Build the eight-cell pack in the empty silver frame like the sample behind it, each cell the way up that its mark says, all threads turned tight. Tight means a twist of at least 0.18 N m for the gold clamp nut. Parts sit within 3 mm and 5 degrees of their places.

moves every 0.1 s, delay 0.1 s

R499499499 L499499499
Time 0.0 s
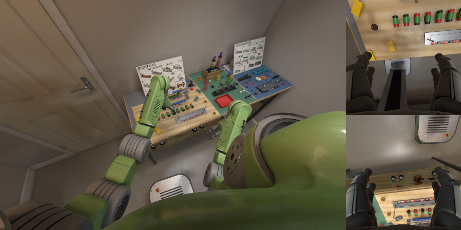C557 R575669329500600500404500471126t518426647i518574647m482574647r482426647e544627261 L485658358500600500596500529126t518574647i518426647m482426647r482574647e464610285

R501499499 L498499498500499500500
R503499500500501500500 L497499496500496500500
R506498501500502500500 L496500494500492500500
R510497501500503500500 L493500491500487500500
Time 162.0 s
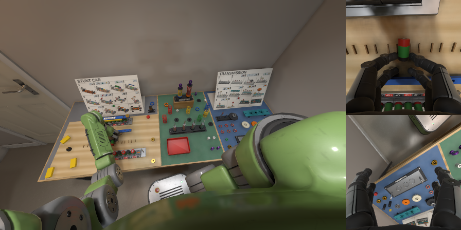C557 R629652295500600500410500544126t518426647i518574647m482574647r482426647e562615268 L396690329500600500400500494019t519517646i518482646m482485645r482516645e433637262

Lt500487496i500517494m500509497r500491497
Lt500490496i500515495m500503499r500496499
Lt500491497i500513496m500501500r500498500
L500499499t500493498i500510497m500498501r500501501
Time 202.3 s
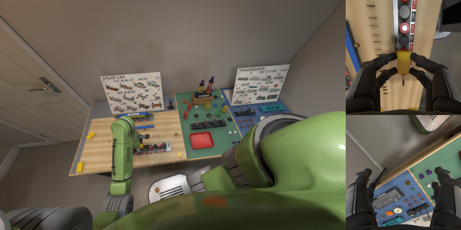C557 R629653295500600500410500544126t518426647i518574647m482574647r482426647e562616268 L447673309500600500512500401024t519520646i518480646m482480646r482520646e449638237

L500502499501500499500
hold
hold
L500501498
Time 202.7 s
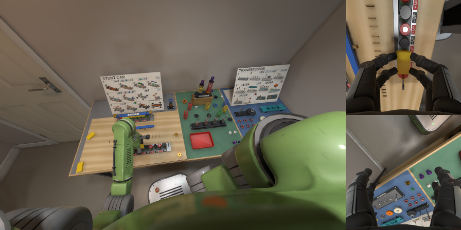C557 R629653295500600500410500544126t518426647i518574647m482574647r482426647e562616268 L448675309500600501512501401024t519520646i518480646m482480646r482520646e449639237

L500502498
L500504499
L500505499
L499505499e500499499
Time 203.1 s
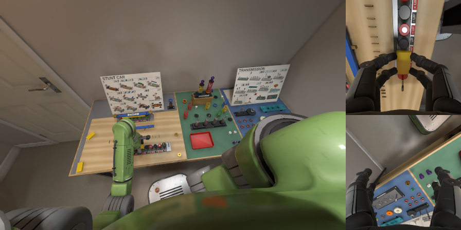C557 R629653295500600500410500544126t518426647i518574647m482574647r482426647e562616268 L448676309501600501512500401024t519520646i518480646m482480646r482520646e449640236

L499505499e500499499
L499504498e500501499
L499504498e500502500
Li500519493r500481493e500501500
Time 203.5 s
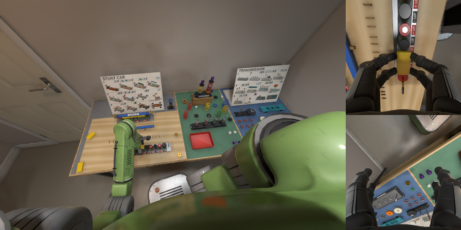C557 R629653295500600500410500544126t518426647i518574647m482574647r482426647e562616268 L448678309500600501512501401024t519520646i518480646m482480645r482520645e449640236

hold
Lt500486495i500520492m500519493r500480493
hold
hold
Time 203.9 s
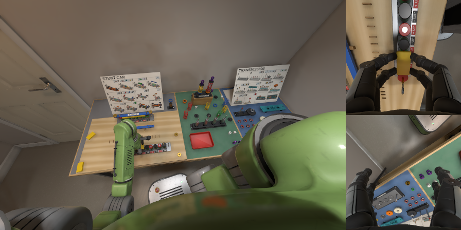C557 R629653295500600500410500544126t518426647i518574647m482574647r482426647e562616268 L448678309500600501512501401024t519520646i518480646m482480645r482520645e449640236

L499501499
L499499499
L499496499
L499494499
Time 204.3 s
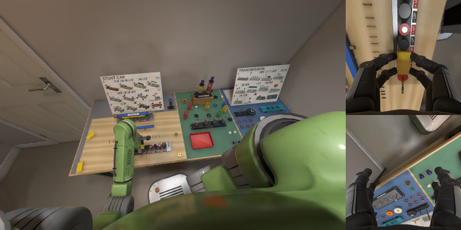C557 R629653295500600500410500544126t518426647i518574647m482574647r482426647e562616268 L448677309500600501512501401024t519520646i518480646m482480645r482520645e449640236

L499494499
L499495499
L500497499
L500498499
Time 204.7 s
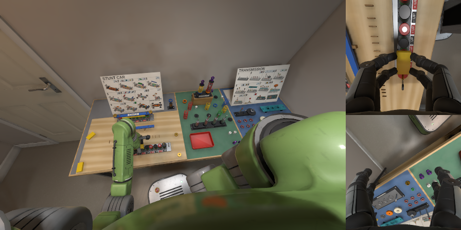C557 R629653295500600500410500544126t518426647i518574647m482574647r482426647e562616268 L448675309500600501512501401024t519520646i518480646m482480645r482520645e449639236

hold
hold
L499501499500500496500
L498502499501500492500m500518494
L498504500501500494500
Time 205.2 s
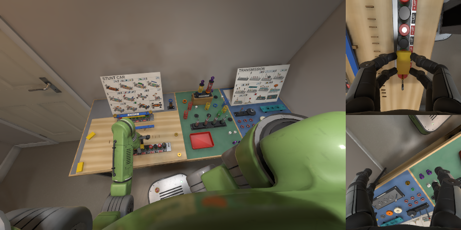C557 R629653295500600500410500544126t518426647i518574647m482574647r482426647e562616268 L448675309503600500512500401024t519520646i518480646m482480645r482520645e449639236

L499506499
L499506499i500519493r500481494
L499505499
L499504499
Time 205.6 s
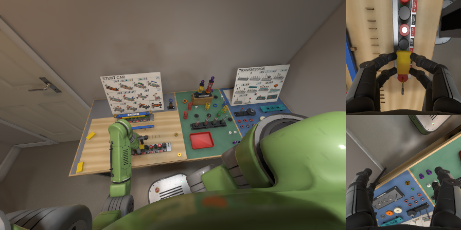C557 R629653295500600500410500544126t518426647i518574647m482574647r482426647e562616268 L448677309508600501512500401024t519520646i518480646m482480646r482520646e449640236

L499502499
L499501499t500487495i500518493m500517494r500482493
Lt500488496i500518494r500483494e501491495
Li500517494e500491495
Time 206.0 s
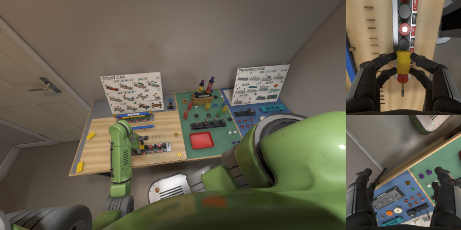C557 R629653295500600500410500544126t518426647i518574647m482574647r482426647e562616268 L447678309508600501512500401024t519520646i518480646m482480646r482520646e449641235

hold
Lt500491497i500513496m500513496r500487496
Lt500497499i500505499m500504499r500496499
Lt500501500i500499500m500499500r500501500
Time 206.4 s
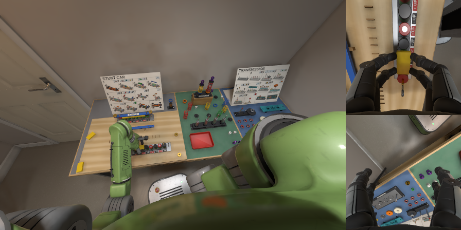C557 R629653295500600500410500544126t518426647i518574647m482574647r482426647e562616268 L447679309508600501512500401025t519520646i518479646m482479646r482520646e449640235

Lt500501500i500499500m500499500r500501500
Lt500502500i500498500m500498500r500502500
Lt500502500i500498500m500498500r500502500e500493496
Lt500502500r500502500e500493496
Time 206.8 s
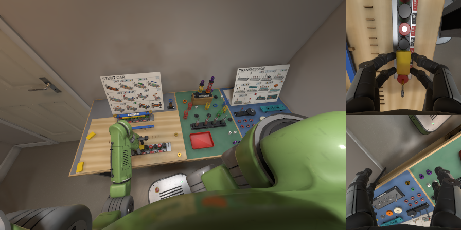C557 R629653295500600500410500544126t518426647i518574647m482574647r482426647e562616268 L447679309508600501512500401029t519523646i518477647m482477646r482523646e449640235

Li500498500r500502500
Lt500501500i500498500m500499500r500502500
Lt500501500m500498500
L500498499t500501500
L498492499501501500500m500499501
L495487499501503500500t500503501i500497500m500497501r500503501
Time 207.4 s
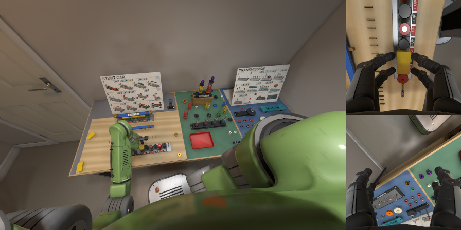C557 R629653295500600500410500544126t518426647i518574647m482574647r482426647e562616268 L447678309508600501512500401034t519525646i518475647m482475646r482525646e449640235

L485485499500507500500t500503500r500503500
L473487498499512501500i500498500
L460493498500517501500r500501500
L449498498500522501500
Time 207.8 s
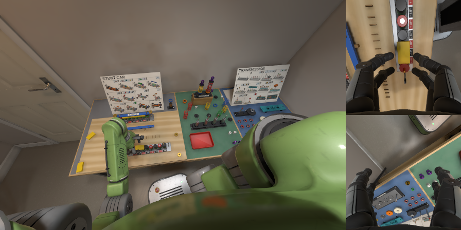C557 R629653295500600500410500544126t518426647i518574647m482574647r482426647e562616268 L441673309508600501501501400039t519528646i518472647m482472647r482528647e448636237

L442500498500526502500
L439500497501527502500
L439500494501527502500
L440499490501528503500
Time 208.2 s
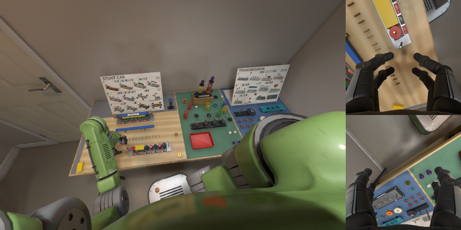C557 R629653295500600500410500544126t518426647i518574647m482574647r482426647e562616268 L417672308507600499465501406040t519528646i518472647m482472647r482528647e444632242

L442499483501528503500
L443500477501528503500
L445500473501528502500
L447501471501528502500
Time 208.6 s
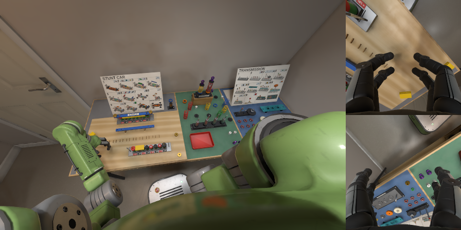C557 R629653295500600500410500544126t518426647i518574647m482574647r482426647e562616268 L391672301504600498430501429040t519528646i518472647m482472647r482528647e438628245

L448508471501528502500
L448514472501527502500
L454522475501524502500
L462527479502521502500
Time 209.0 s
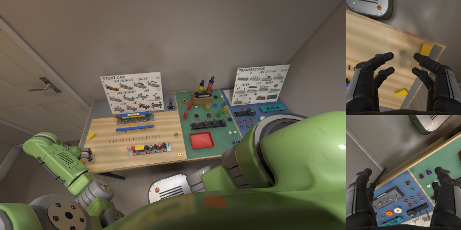C557 R629653295500600500410500544126t518426647i518574647m482574647r482426647e562616268 L368676289502600499407502464040t519528646i518472647m482472647r482528647e429626246

L473523485501515502500
L484514491500509502500
L493506496
hold
